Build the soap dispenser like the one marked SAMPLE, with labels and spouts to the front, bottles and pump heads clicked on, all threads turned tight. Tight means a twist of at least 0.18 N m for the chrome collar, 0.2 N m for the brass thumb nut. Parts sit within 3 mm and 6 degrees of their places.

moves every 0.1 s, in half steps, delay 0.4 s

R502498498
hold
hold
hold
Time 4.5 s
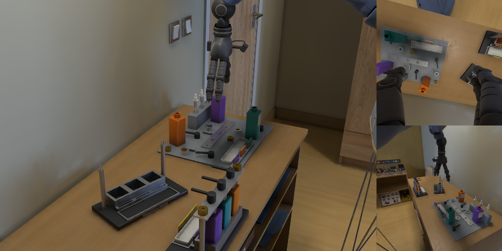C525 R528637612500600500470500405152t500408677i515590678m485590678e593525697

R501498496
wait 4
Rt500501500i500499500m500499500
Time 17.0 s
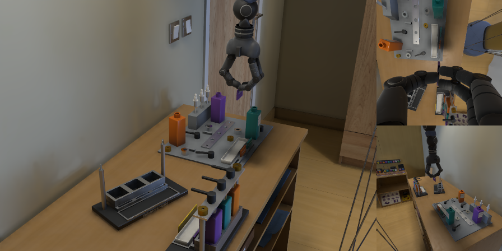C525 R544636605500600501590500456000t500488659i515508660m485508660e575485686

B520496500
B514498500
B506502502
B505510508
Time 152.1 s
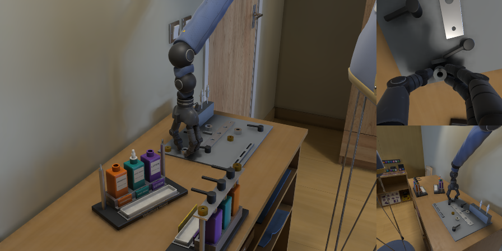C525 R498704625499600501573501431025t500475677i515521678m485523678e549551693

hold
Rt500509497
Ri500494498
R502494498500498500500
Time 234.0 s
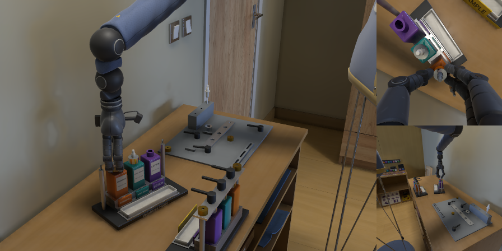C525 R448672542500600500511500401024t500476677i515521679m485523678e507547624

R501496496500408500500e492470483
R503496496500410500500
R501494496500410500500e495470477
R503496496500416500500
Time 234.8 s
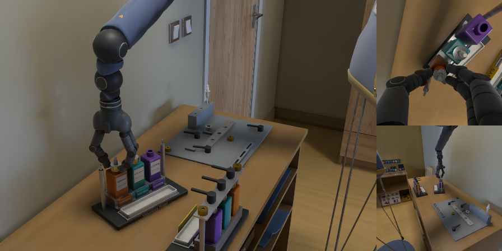C525 R447672542500600501600500493029t500474677i515525679m485525678e505533617

R500498498500504500500t500506500i500495500m500495500
R502498498500508500500i500494500m500494500
R502496498500516500500t500503500i500494500
R504496499500528500500t500500499i500494499m500499499e499514504
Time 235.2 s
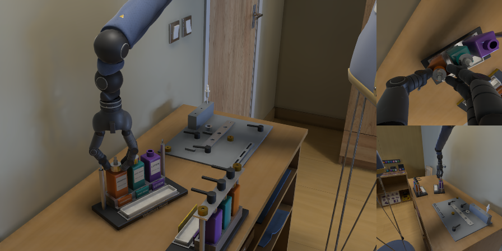C525 R447672542500600501599500517029t500474677i515525679m485525678e505530616

R504498501500558500500t500505498i500497499m500497499
R502498500500588500500t500510497i500496498m500494498e500536512
R502498500500600500500t500514495i500494497m500491497
R504498499502602500500i500493497
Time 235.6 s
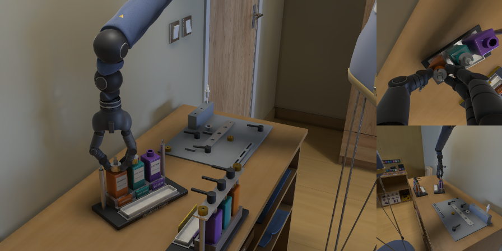C525 R447672542500600501599500510023t500476678i515521679m485522679e505531616

R504496499502602500500t500512496
R505496497500600500500m500490497e503542509
R501494494500582502500i500497499m500488497
R501496496500474500500m500486496
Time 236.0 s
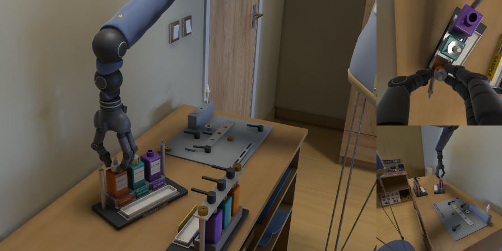C525 R447672542500600500589500454022t500477677i515520678m485522678e506537620

R498498498
hold
Rm500489496
hold
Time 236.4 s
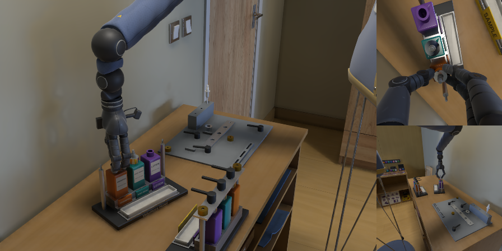C525 R448672543500600500537500407019t500478677i515516677m485525679e507545624

Rt500507498i500498500m500492498
R499498492502498502500t500502500i500499500m500498500
R498498490501496504500t500499500i500501500m500501500
R498498490499490504500t500498500i500502500m500502500
R499498492500482502500t500497499i500504500m500504500
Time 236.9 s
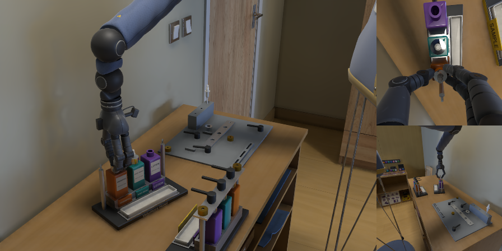C525 R448672543501600500558500419020t500478677i515518677m485524679e507543623

R499498496500472500500m500503500
R501498496500468500500m500501500
R502496498500480500500t500499500i500501500
hold
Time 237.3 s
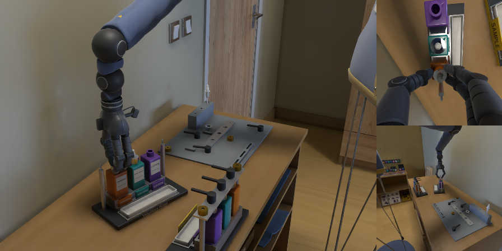C525 R448672542499600501560501420024t500475677i515519678m485525679e506543622

R502496498
hold
Rt500505500i500496500m500493499
hold
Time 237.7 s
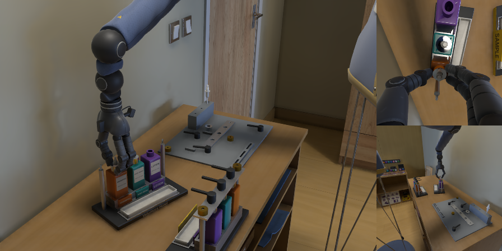C525 R447672542499600501574501433029t500473677i515522678m485527679e506541621

R502496498500502500500t500505500i500496500m500493499
R502496498500508500500t500500499i500501500m500494500
R502498498500512500500t500503499i500498500m500499500
R502498498500514502500t500512496i500492497m500493497
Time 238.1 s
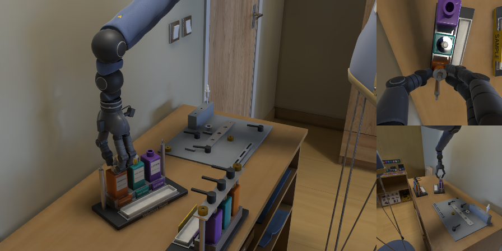C525 R447672542499600501574501433026t500475677i515522678m485524679e506541621

R502498498500518502500t500520493i500486495m500488495
R504498499500518500500m500487495
R504496499500518500500i500487495m500487495
R503496496500518500500t500519492i500486495m500486495e499502494
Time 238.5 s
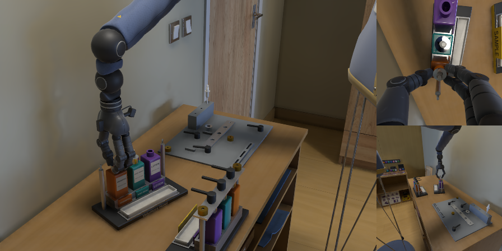C525 R447672542500600500569501428024t500475677i515521678m485521679e506542621

R503496496502518500500t500522491i500485495m500484494
R503496496502518500500t500524490i500483494m500483494
R505496497500518500500
R505496497500514500500
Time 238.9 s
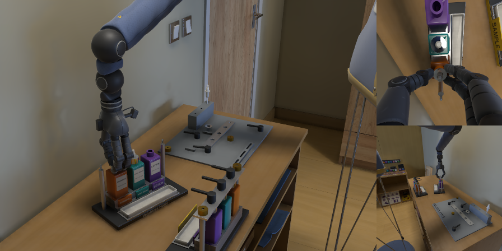C525 R447672542499600500559501419020t500477677i515520677m485520678e507544623

R502496498500500500500
hold
hold
hold
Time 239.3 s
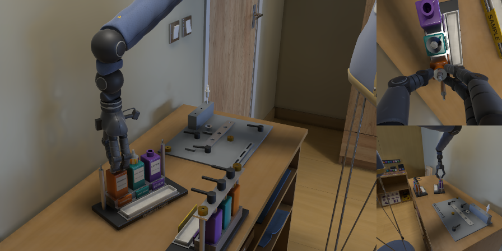C525 R447672542499600501548501413019t500477677i515519678m485519678e506544622

hold
Rt500521491i500485494m500485494
Rt500510497i500493498m500493498
Rt500499500i500501500m500501500
Rt500498500i500502500m500502500
R502496498t500497500i500503500m500503500
Rt500497500i500503500m500503500
hold
Rt500500499
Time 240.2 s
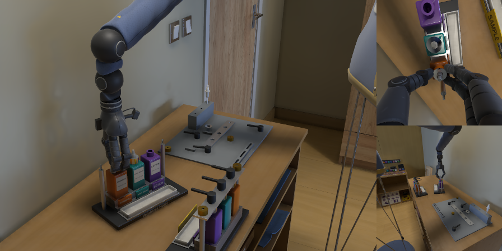C525 R447672542500600501550501413023t500475677i515521678m485521678e506544622

Ri500502500m500502500
hold
R502496498
R502480498
R504460499
R507436507
R509416518e505444523
R520430543e512428540
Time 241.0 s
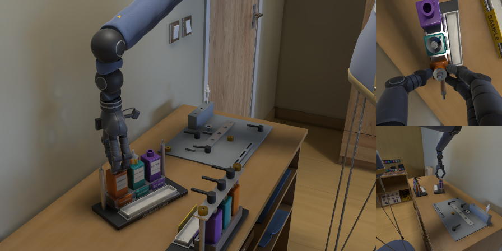C525 R447672542500600501550501413029t500474676i515525678m485525678e506544622

R536462572e521448564
R543486589
R543494593
R546504596
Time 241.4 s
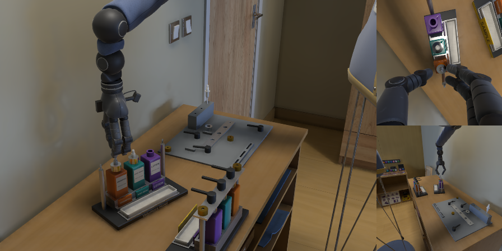C525 R448657545499600500550501413029t500474676i515525678m485525678e507535627

R543498593e538496581
R543496593
R545496592
R545496592
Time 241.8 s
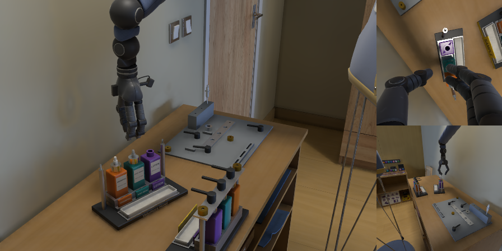C525 R457655565499600500550501413029t500474676i515525678m485525678e514528645

R543496593e553498577
R542498595e554496571
R543498593500498498500e558500571
R543496591e564502574
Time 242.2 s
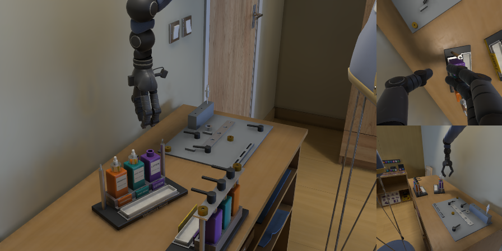C525 R467655586499600501550501413029t500474676i515525678m485525678e524526664

R543498591e565504568
R543498591e569516569
R543498591502500500500
R543496593
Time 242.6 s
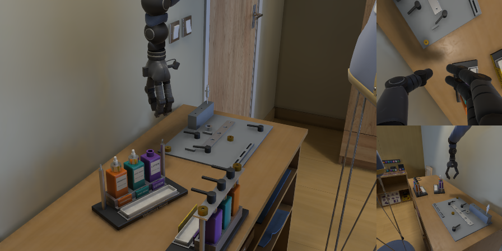C525 R476655608499600500550501414029t500474676i515525678m485525678e537525682

R545498594
R543496593
R543498591
R543498591
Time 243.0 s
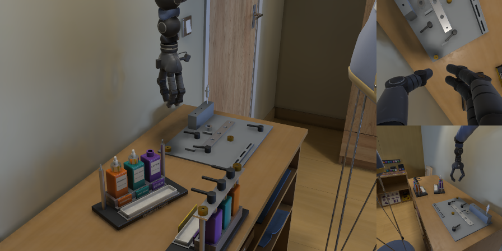C525 R485655629499600501551501414029t500474676i515525678m485525678e553527698

R543496591e579506542
R543496593e577504538
R541496593
R543496593
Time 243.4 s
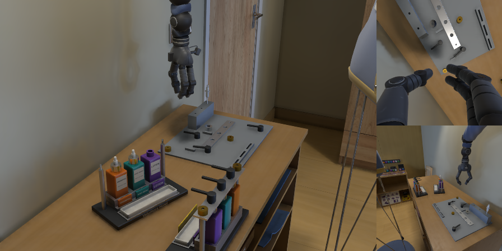C525 R494655650499600501551501414029t500474676i515525678m485525678e572529711

R545498594
R543496593
R543496593
R543498593
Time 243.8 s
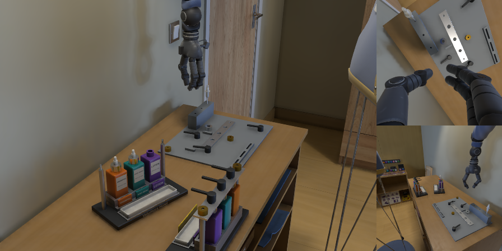C525 R504655672499600501551501414029t500474676i515525678m485525678e590531720

R541498591
R538514585
R535536574
R523544548502498500500
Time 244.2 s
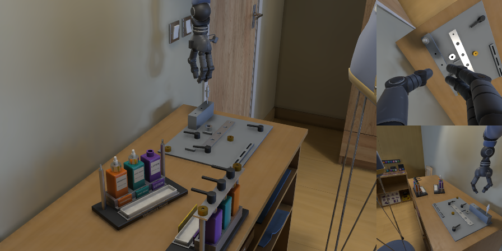C525 R513655693499600500551501414029t500474676i515525678m485525678e608535726

R511542520
R502526500
R503508496
R503498496
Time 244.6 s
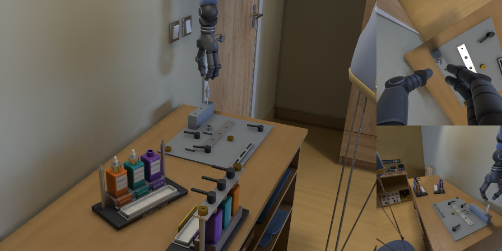C525 R521661711500600500551500414029t500473676i515525678m485525678e620538729

hold
hold
R502510498
R502524498
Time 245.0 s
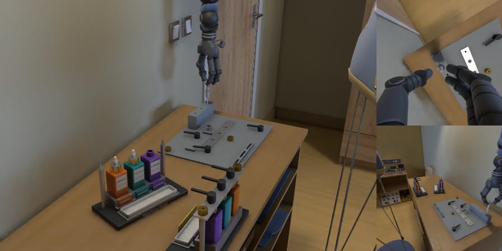C525 R521666712500600501551501414029t500474676i515525678m485525678e620539729

R503536496
R503540496
R503532496
R502520498
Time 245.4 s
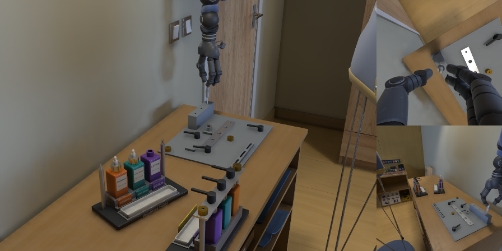C525 R521668712499600501551501414029t500473676i515525678m485525678e620539729

R502508498
R504500499498500500500
hold
hold
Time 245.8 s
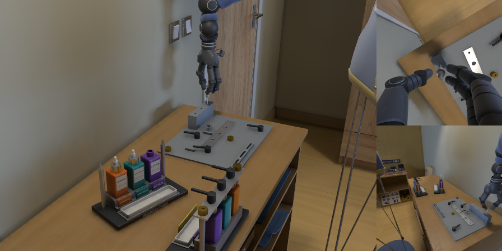C525 R521676712500600501551501414029t500473676i515525678m485525678e617540728

Rt500503500i500496500m500496500
Rt500504500i500495500m500495500
Ri500495500m500495500
Rt500504501i500495500m500495500
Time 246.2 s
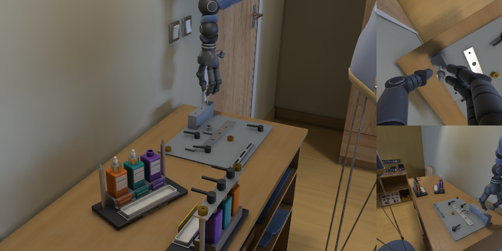C525 R521677712500600500551500414029t500473676i515525678m485525678e616540728

Rt500504501i500495500m500495500
Rt500504500i500495500m500495500
Rt500506500i500495500m500495500
Rt500501500i500495500m500500499
Rt500502499i500499499m500498499
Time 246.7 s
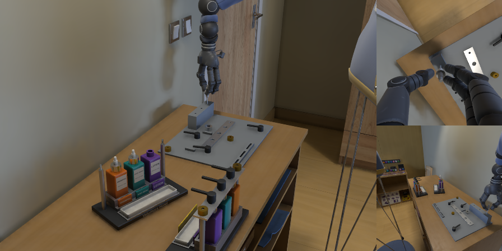C525 R521677712500600500551500414020t500478676i515520678m485520678e616540728

Rt500505497i500497498m500495498
Rt500505498i500498499m500495499
Rm500496499
hold
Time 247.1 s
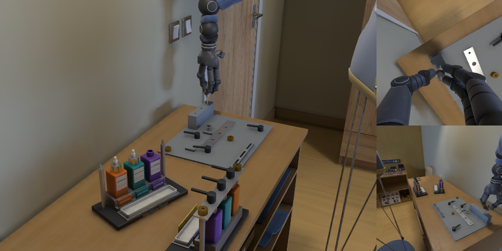C525 R521677712500600500551500414013t500481678i515516679m485517679e616540728

hold
R503476496
R502454498
R502442498
R501436496i500497499
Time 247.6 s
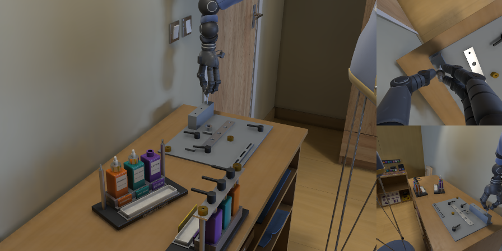C525 R521677712500600500551500414013t500481677i515516678m485517678e616540728

R498432488t500505498m500495498
R492438473t500506498i500496498
R481452440500498498500
R473468411500496498500
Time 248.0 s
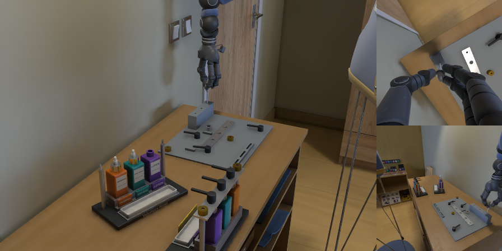C525 R521670712499600500551500414013t500481677i515516678m485517678e620539729

R468478400500494498500i500497499e439486489
R468482400t500504498i500498499m500497499e435484486
R469482398498496500500t500504499e434482482
R470482401498494500500
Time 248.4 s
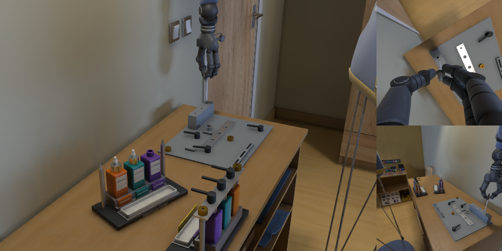C525 R519657706499600500552500414012t500481677i515515678m485516678e619538728

R470480401m500496499
R470482401500496500500
R468482400500496500500
R468480400498496500500e424486466
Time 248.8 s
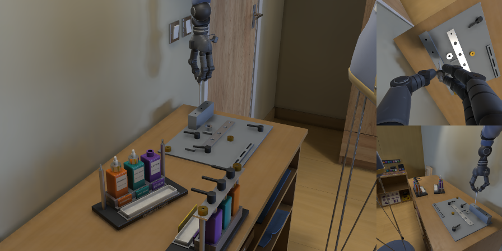C525 R511654684500600500555500416012t500481676i515516678m485517678e605535725

R468480400498494500500e423484462
R468480400e423486460
R471480399500496500500e422490456
R468480400500496500500e424490454
